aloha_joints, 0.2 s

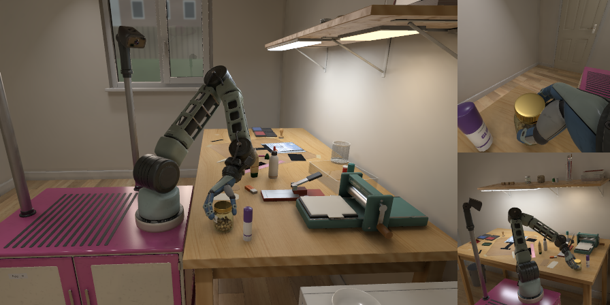R joints 129 -47 88 144 -9 33 147, 507 -342 49, 16 -62 -76, -97 -25 0, 51, tips 13 9 105, 18 73 106, 3 74 105, -11 69 102, -23 69 92. Camera 488 -1070 469, 5 95 -30, 100 -5 0
[2.254, -0.821, 1.534, 2.511, -0.166, 0.571, 2.574, 0.64, 0.013, 0.009, 0.105, 0.018, 0.073, 0.106, 0.003, 0.074, 0.105, -0.011, 0.069, 0.102, -0.023, 0.069, 0.092]

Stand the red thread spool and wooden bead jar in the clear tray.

[2.214, -0.803, 1.469, 2.494, -0.183, 0.614, 2.547, 0.46, 0.014, 0.035, 0.099, 0.017, 0.058, 0.104, 0.004, 0.064, 0.104, -0.010, 0.066, 0.101, -0.023, 0.069, 0.092]
